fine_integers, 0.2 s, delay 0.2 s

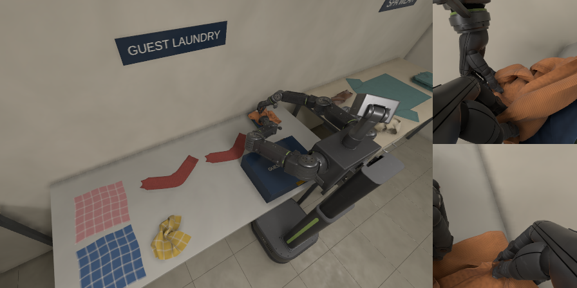R 698 -83 99, -2 -1 -100, 72 69 -2, 0, tips 13 36 105, 19 44 106, 3 42 106, -11 38 103, -23 40 92. L 617 -57 74, 43 -20 -88, -83 31 -47, 0, tips 14 -32 104, 19 -46 107, 2 -44 107, -10 -39 103, -23 -40 92. Base. Camera -134 838 1116, 54 -34 -77, -49 -87 5
69813,-8291,9864,-12238,-28808,274,0,1317,3592,10548,1853,4437,10620,332,4238,10640,-1075,3796,10255,-2339,4007,9201,61681,-5658,7382,-16030,23256,-6121,34,1434,-3190,10436,1894,-4581,10660,232,-4386,10675,-1035,-3852,10261,-2334,-4029,9197,0,0,0

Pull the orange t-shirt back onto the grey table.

68799,-9361,12220,-12479,-29024,-822,0,2086,8428,7092,1425,1509,8911,456,2664,9726,-1073,3784,10252,-2333,4001,9200,61670,-5691,7351,-16036,23259,-6103,0,2054,-7503,7360,1333,-1416,8840,477,-2859,9730,-1033,-3839,10255,-2324,-4075,9194,-6,5,1
